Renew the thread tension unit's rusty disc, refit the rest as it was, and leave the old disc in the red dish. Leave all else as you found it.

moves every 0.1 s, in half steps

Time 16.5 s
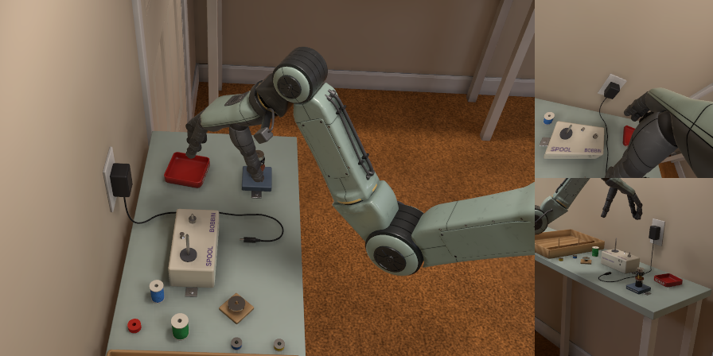C545 R491698459500600500411500546115t519487648i527625649m505626650r484626645e569705421

hold
Rm500498500
Ri497500500m500477498r500488501
Ri495500500m501448482r500451492
Ri493500499m502437455r502430465
Rm502456450r503442438
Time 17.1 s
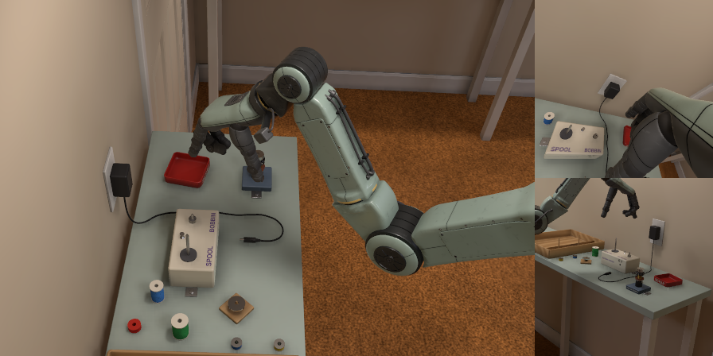C545 R491698459500600500411500546086t519487647i521622649m506562617r484561622e569705421

Rm502482466r503475446
Rr501496472
Rm500498492r500500492
Ri500501500m500499494r500500498
R504506512500512500500t500503501i500497500m500500496
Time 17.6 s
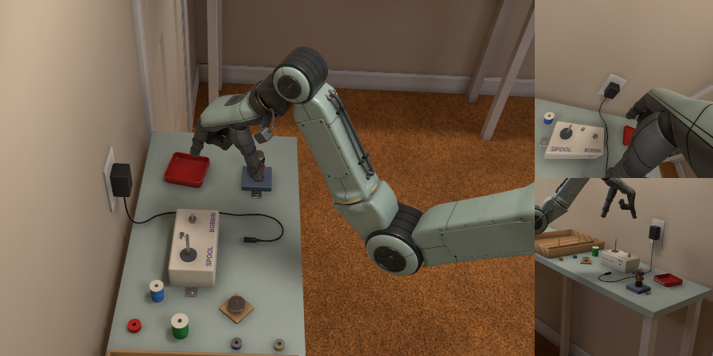C545 R491698459500600500411500547081t520487648i520621650m508552590r486548580e569705421

R511516531500532500500t500507501i500493500
R516524546500548500500t500510501i500491500
R519528555500558500500t500511500i500491500
R520530560500564500500t500510500i500490500
R520532560503566499500t500510500i500490500
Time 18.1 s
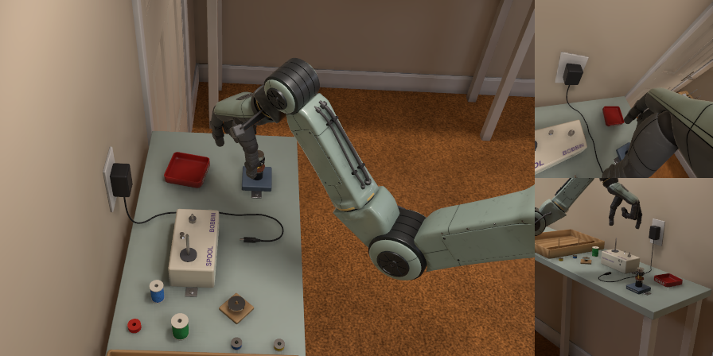C545 R495704471500600499440501580060t520501649i520607650m508553589r486549580e570707420

R520532560503564499500t500510500i500490500
R520532560503564499500t500511500i500490500
R518526553503566499500t500511500i500489500
R516520541502566501500t500510500i500489500
R512518534502564501500t500510500i500495500
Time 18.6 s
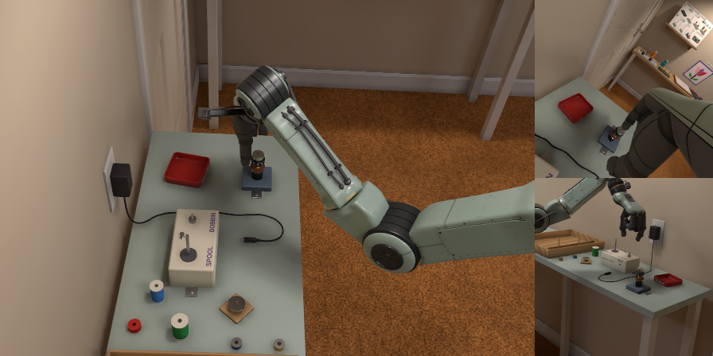C545 R501713487499600499503501600033t520519649i520589650m508553589r486549580e567704421

R509518530501564498500t500509500i500496500
R512524540501560498500t500508499i501489498m500500499r500500499
R519536557501554498500t500499500i500498500m500500501r500499500
R524548565500548500500t500499500i499501500m500500501r500500501
R524550565502544501500t500506499i500496499m500500499r500500499
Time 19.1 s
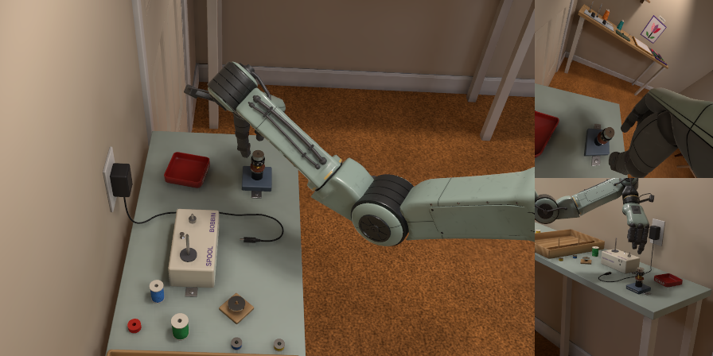C545 R505723501500600499553501585025t520525649i520585650m508552590r486548580e562694428

R518544553502536501500t501520496i502482496m500500496r500500497
R512536540500526500500t500502500i500499500m499500500r500500499
R509522524500516500500t500493502i499509502m500500502r500500501
R505508510
Rt500495501r500500501
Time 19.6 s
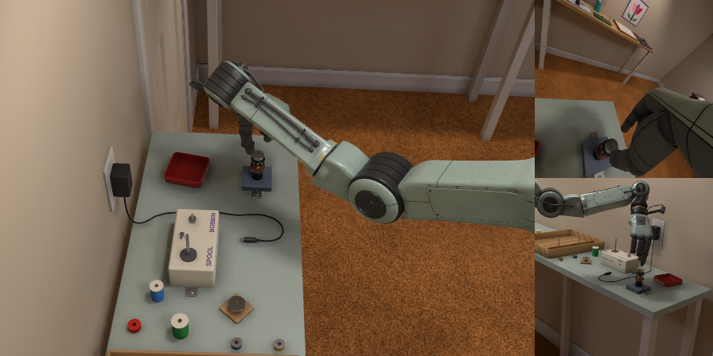C545 R508730508500600499567500574023t520527649i520585650m508552589r486548579e560687435

hold
hold
hold
R498518499t500504500i500498500
R500536500t500505499i500497499
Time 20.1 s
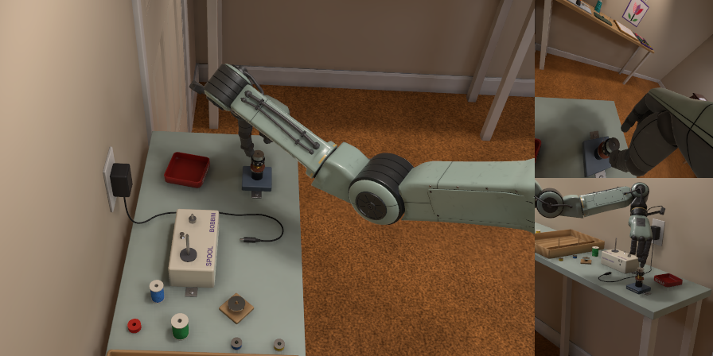C545 R508732508500600500567500575021t520528649i520585650m508552590r486548579e560687434

R500540500t501512498i501490498m500500498r500500498
R500532500t500503500i500497500m499500500r500500501
R500518500t499503501i500497501m500500501r500500501
R500506500t499496501i500496501
R500500500500498500500i501491500
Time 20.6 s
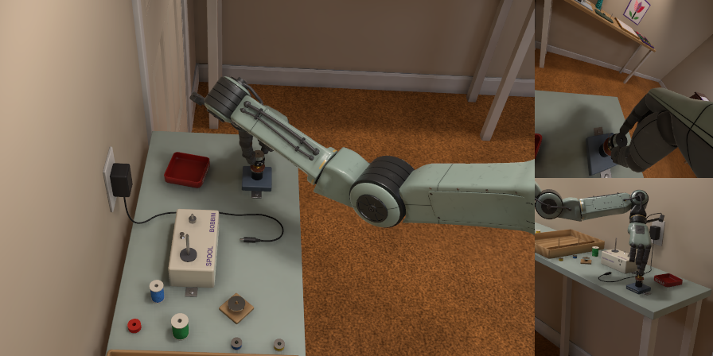C545 R508738508500600500567500575013t519533649i521577650m508552590r486548580e561688434

R500500500500494500500t500504499i500498499
R500500500500492500500t501513497i501492497m500500497r500500498
R499500497500492500500t502520495i503485495m500499496r500500496
R500498500502486501500t502524493i503480493
R500498500500478500500i503479493m500500496r500500496
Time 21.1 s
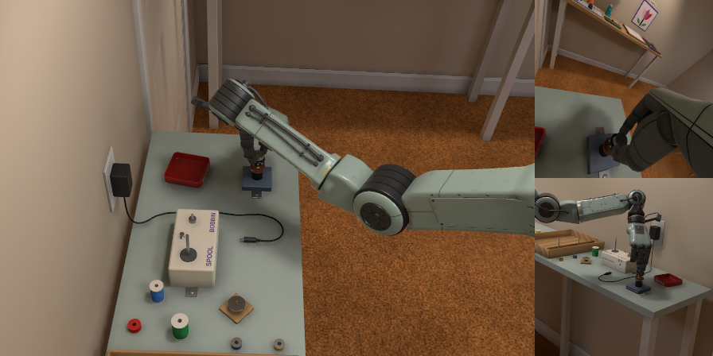C545 R508738508500600500558500581008t520537648i521576650m508552586r486548576e563692433

R500498500500458500500m500500496r500500497
R500500500500440500500m500500496r500500497
R500500500500432500500t502521493m500500496r500501497
R500500500499428502500
R500500500499426502500m500500496r500501497
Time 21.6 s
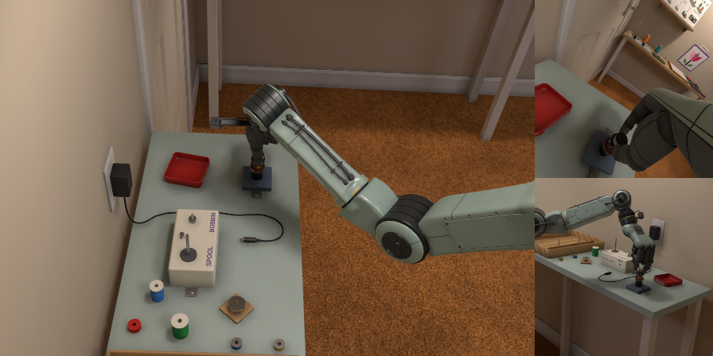C545 R508738508500600500503500600008t519537648i521576650m508552580r486549571e574706428

R500500500502426501500
R500500500502426501500m500501497r500501497
R500500500499426502500
R500500500497426501500
R502500501500426500500m500501499r500502499
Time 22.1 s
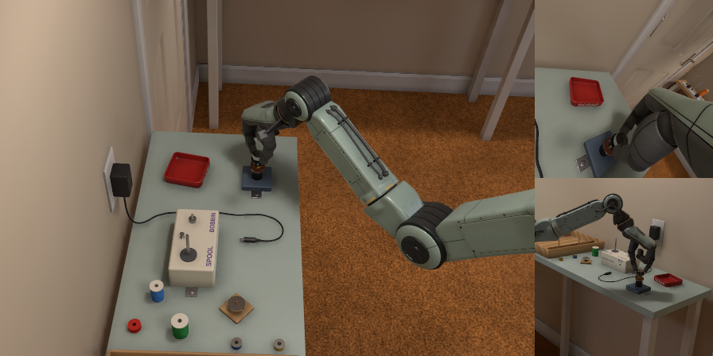C545 R508738508501600500437500578008t518537648i521576650m508553576r486550568e586712430

R500498500500426500500
R500498500497428501500
R500500500497428501500
R500500500499426502500
R501500498500424500500
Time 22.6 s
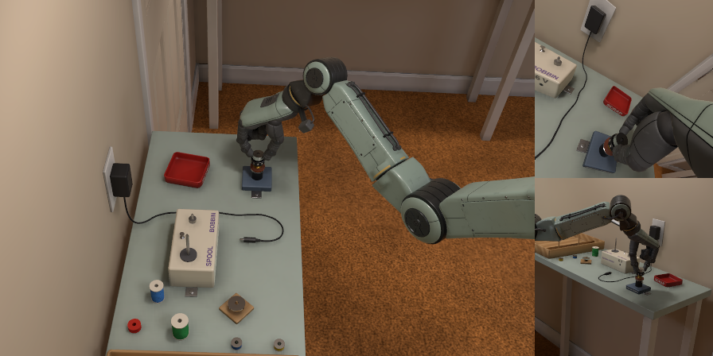C545 R508738508500600501402500519008t518537648i521576650m508554576r486552567e588707441

R501498498498426499500
R500498500498432499500
R500498500500436500500
R501498498500444500500t503513496i502487496
R501498498498460499500t500502500i500498500
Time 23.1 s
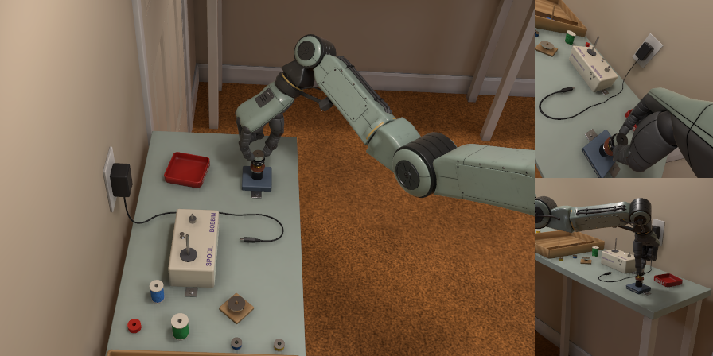C545 R508738508500600500408500461009t518537648i521576650m508554576r486552567e583691454

R501498498498476499500t499500500i500501500
R503498499500490500500t500500499
Rt500500499i500501499
R500500500
Rt501498500i500502500
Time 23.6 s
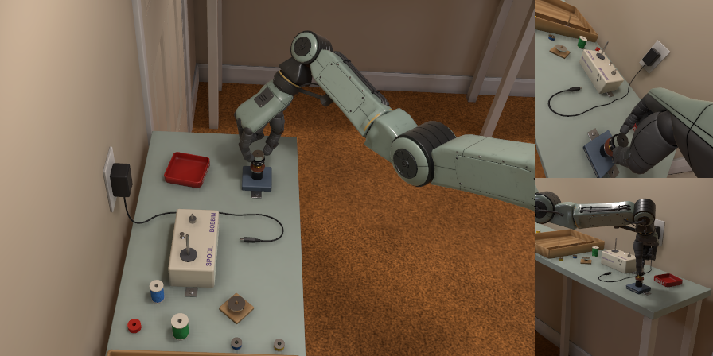C545 R508738508500600500411500454013t517535648i521578649m508554576r486552567e582686457

R500500500500510500500
R500500500500530500500i500501500
R500500500500546500500t501498500m500499506r500498505
R500500500500552500500m500498509r500499506
R500500500500560500500t501499501i500501501m500498509r500499506
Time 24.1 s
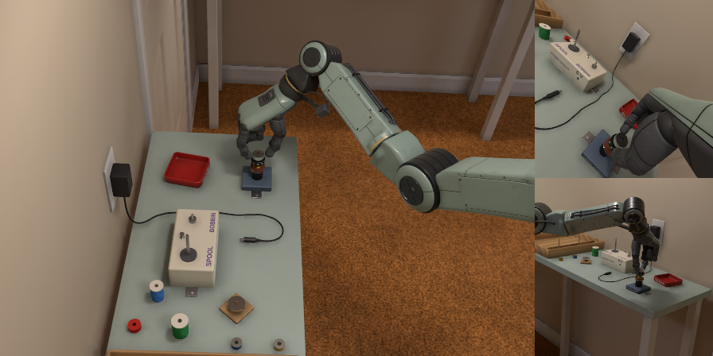C545 R508738508500600500401500489015t519532648i521580649m508552583r486551572e585697450

R501502498500568500500m500500506r500499506
R499502497502572501500m499501504r500498505
R498500499502574501500m500500503r500498504
R500500500500574500500m500500503r500499503
R500500500501574498500
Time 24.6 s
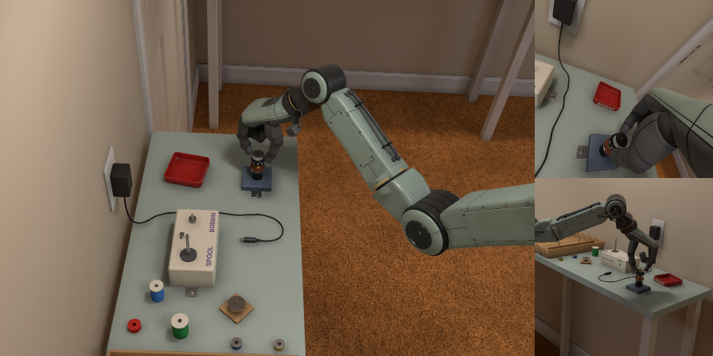C545 R508738508499600499413500549016t519532649i521581650m508552589r486548579e589710436

R498502499501572498500
R498500499501570498500
R499502497501572498500
R498500499503574499500
R500500500501574498500
